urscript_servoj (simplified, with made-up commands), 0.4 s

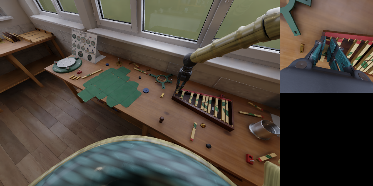R joints 129 16 25 101 -46 -44 56, 753 -143 822, -1 -1 -100, -25 -97 1, 16. Torso joints 549. Base. Head 15 49. Camera 125 19 1394, 63 17 -76, 26 -97 0
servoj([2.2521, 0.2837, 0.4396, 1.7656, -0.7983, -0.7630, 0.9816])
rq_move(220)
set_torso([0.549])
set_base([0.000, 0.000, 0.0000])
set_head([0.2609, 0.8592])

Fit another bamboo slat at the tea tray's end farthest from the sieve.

servoj([2.2391, 0.2772, 0.4290, 1.7637, -0.8042, -0.7435, 0.9833])
rq_move(233)
set_base([0.000, 0.000, -0.0002])
